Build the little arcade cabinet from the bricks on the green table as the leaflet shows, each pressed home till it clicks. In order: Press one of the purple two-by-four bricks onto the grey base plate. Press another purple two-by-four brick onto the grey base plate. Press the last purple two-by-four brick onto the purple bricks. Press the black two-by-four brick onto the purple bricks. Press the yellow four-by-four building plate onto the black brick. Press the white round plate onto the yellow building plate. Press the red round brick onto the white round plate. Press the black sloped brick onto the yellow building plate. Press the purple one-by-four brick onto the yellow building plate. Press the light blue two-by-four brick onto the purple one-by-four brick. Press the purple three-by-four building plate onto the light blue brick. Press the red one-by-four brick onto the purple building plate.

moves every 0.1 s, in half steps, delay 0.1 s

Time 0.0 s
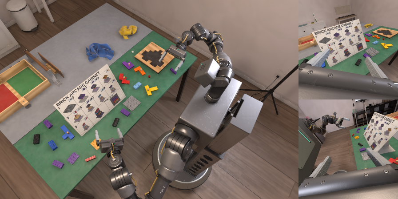C561 R536742439442537427424505564110e625753508 L449761343467532589591534522110e500771237

hold
B500500498
B500500493
B500500485
B500500477
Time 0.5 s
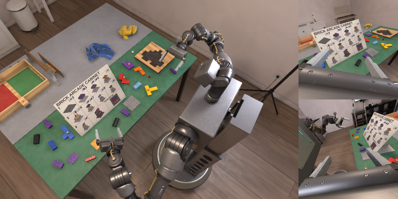C561 R537742440441537428424505565110e626753508 L449761345468532589592534521110e499771238

R502500502 B500500469
L500500502 B500500463
B500500456
L502500502 B500500450
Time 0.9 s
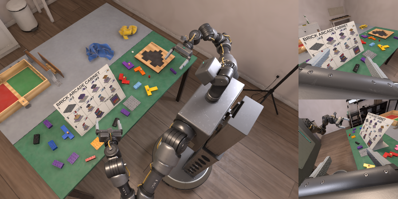C561 R546742445434537434431505572110e640753504 L449761359477532592593534512110e489771246

B500500443
R502500500 B500500439
B500500433
R502500500 B500500430
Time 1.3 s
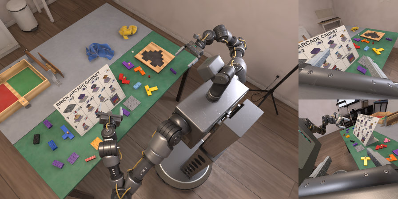C561 R563742452423537447445505583110e664753494 L452761384494532595594534495110e473771265

B500500427
L500498502 B500500423
B500500420
B500500418
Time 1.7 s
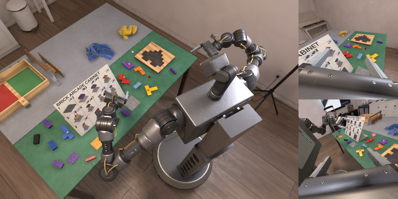C561 R583742455415537463462505593110e694753474 L461761411512532594591534477110e456771293

B500500417
L500500498 B500500416
B500500417
B500500416
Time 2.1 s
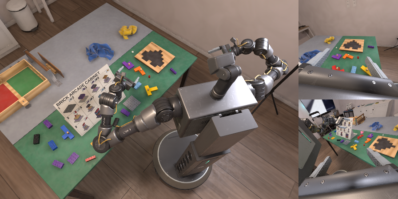C561 R611742454408537488490505599110e720753445 L482761445538532587581534452110e445771329

B500500419
B500500420
B500500423
B500500427
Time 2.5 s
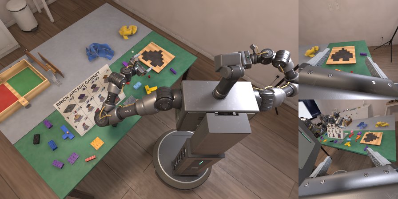C561 R635742446408537511514505599110e738753410 L507761469558532575567534434110e443771366

B500500432
B500500436
B500500441
B500500447
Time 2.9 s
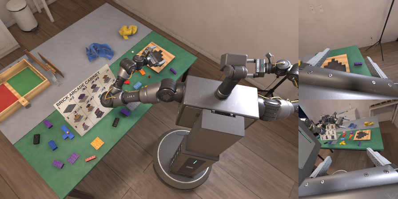C561 R653742435412537530534505594110e747753379 L532761484572532562552534422110e449771396

L498500500 B500500455
B500500461
B500500467
B500500474
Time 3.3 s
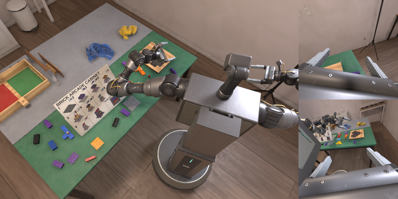C561 R663742426417537541546505589110e749753356 L550761490580532552541534415110e456771416

R498500502 L498500498 B500500482
B500500489
B499500496
B491500500
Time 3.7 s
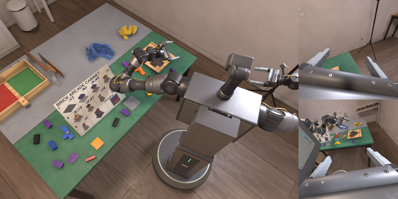C561 R666742423419537545550505586110e749753347 L556761492582532548537534414110e460771424

B479500501
B466500501
L495494491 B455500501
B447500501
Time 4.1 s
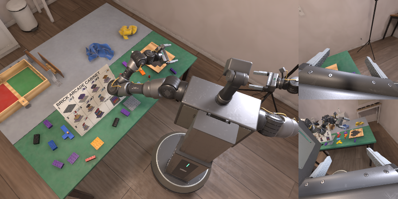C561 R662743414418537545550506586110e745753339 L552761483582532548537534414110e457771416

B441500500
B437500500
B438500500
B440500501
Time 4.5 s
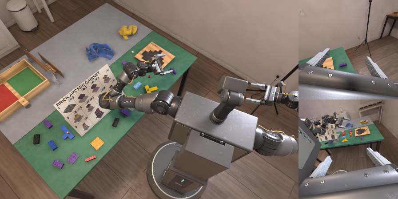C561 R651742390419537545550505586110e735753317 L540761459582532548537534414110e446771394

B447500501
B454500501
B466500500
B478500500
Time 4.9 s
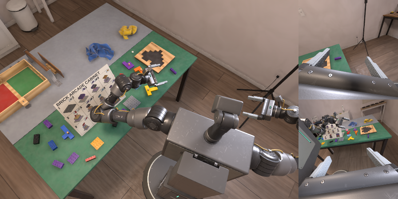C561 R641742370419537545550505586110e725753296 L531760438582531548538534414110e437771372

hold
B498500506
B500500516
B500500529
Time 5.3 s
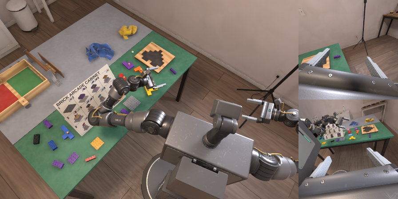C561 R639742367418537545550505587110e723753291 L529761435582532548538534414110e434771366

L495498495 B501500540
R496498499 B501500550
R497500504 L498502502 B500500558
B500500566
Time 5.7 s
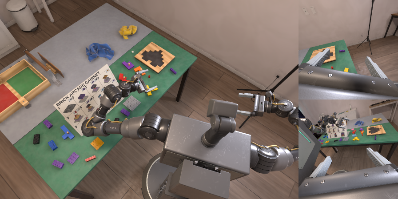C561 R629742377413537533537505593110e722753310 L510761429574532559549534420110e427771351

B500500572
B500500576
B500500578
B500500578
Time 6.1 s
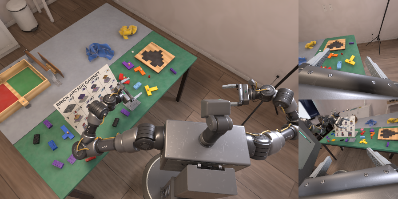C561 R610742389408537513516505599110e716753343 L483761413560532574565534433110e419772320

B500500577
R500500500 B500500573
B500500567
B500500562
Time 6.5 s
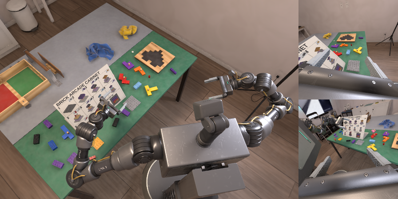C561 R588742397407537492494505600110e702753376 L459761392541532585579534449110e418772286

B500500554
B500500544
B500500533
B500500521
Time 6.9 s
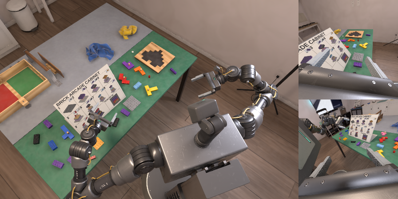C561 R573742399410537478478505597110e687753398 L445761374528532591586534462110e422772262

R504500501 L502498502 B500500510
L503498505
L502500502
hold
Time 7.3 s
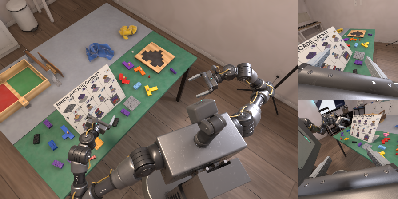C561 R571742399410537475476505597110e683753402 L444761372525532591587534464110e423771256

hold
hold
hold
R500508512500504500500 L488504496500496500500
R500516526500510498500 L473510492498492498460
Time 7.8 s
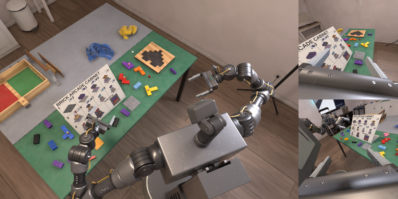C561 R571742399410537475476505597110e683753402 L444761371525532591587534464110e423771256

R501526541501516496500 L456516487496488497460
R501534555503520496500 L442522482496484497460
R500544571503526496500 L427528478495480495461
R501550583503530494500 L413532476495478495500
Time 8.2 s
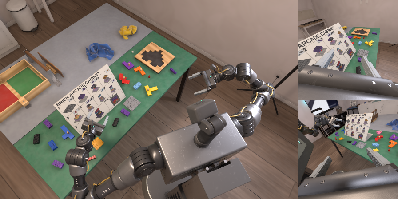C561 R571748408409538485486505599110e684755401 L435764369518533593590532471076e426774253

R502556589501534494500 L405534472495474495500
R503558594501536494500 L401538472493472495500
R504560596501536494500 L399538471493472493500
R504560596501536492500 L399538473495472493500
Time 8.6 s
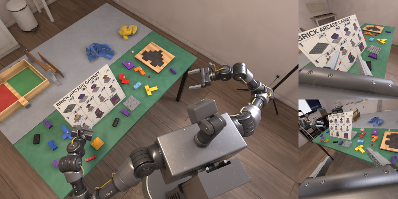C561 R571759427410542508510504599110e684759399 L415771363503536593595527487052e431777249

R504560598501536492500 L398540477495470493500
R504562598499538494500 L395542483495468493500
R506562596499538494500 L396544489495468491500
R506560596499538494500 L397544495495466491500
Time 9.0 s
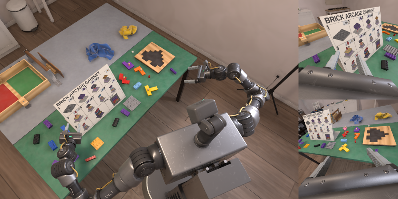C561 R572772447417546530536503593110e679765400 L393780358485540590598521506052e432778248

R506558596499536494500 L398544504495466491500
R506560596499536494500 L399546512497464491500
R507560594499538494500 L403546523498464489500
R507560594497538493500 L408548531498464489500
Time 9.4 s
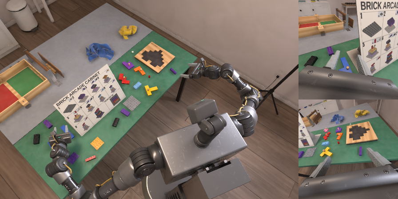C561 R574785468430550550559502581110e671772402 L371790359467544583594515529052e429779254

R507556592497536493500 L412546540498464489500
R506556588497536495500 L417546547500464490500e482518584
R507550580499534496500 L421546550500464490500e487520593
R506546572499528496500 L427546551500466490500e488516595
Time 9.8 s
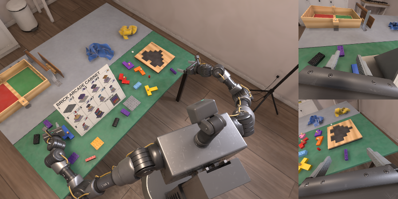C561 R576798488447555565578501563110e660778405 L352800367451549572585507553052e424781269

R505534556498522498500 L436540546501470492500
R502522539498516500500 L447534540501474494500
R502510525500512500500 L461526528501480496500
R502506512 L472518520502488498500
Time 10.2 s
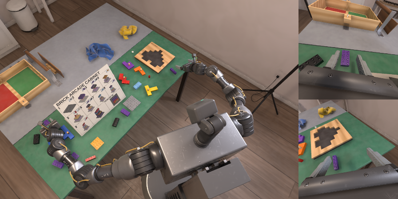C561 R577806500460557571587500549110e652781407 L338810377440553560572502570052e422783288

R501502504 L486510512502494498500
L493504505500496500500
hold
hold
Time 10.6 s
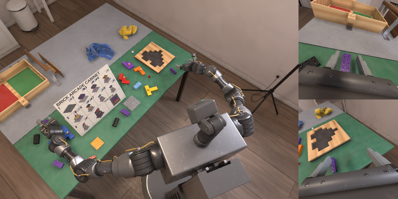C561 R577807502462557573589500546110e651781408 L334813379437553557567500574052e422783294

hold
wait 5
L500510498
L500522498
L500530498500498498500
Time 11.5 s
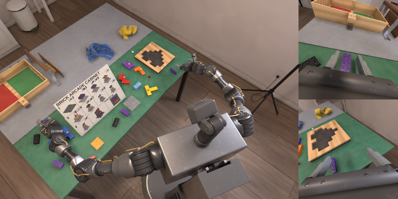C561 R577807502462557573589500546110e651781408 L334814379437553557567500574052e422783294

L500532500
L502526500500500500500
L502514500
hold
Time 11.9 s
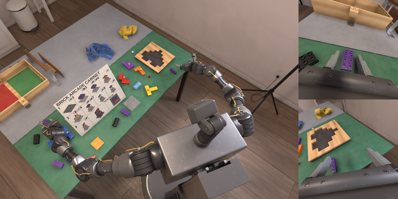C561 R577807502462557573589500546110e651781408 L334820379437553556567500575052e423785295

L500502500
L500500500500500500460
L500500500500500500460
L500498500500500500460
